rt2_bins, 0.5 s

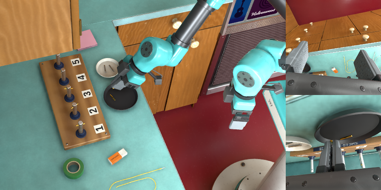R 741 -212 39, 60 2 -80, -5 100 0, 3. L 447 39 206, 0 0 -100, 22 98 0, 94. Camera 934 669 1301, -18 -54 -82, -98 19 8

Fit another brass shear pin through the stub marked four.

0 166 109 155 129 128 145 255 128 128 128 128 128 128 0
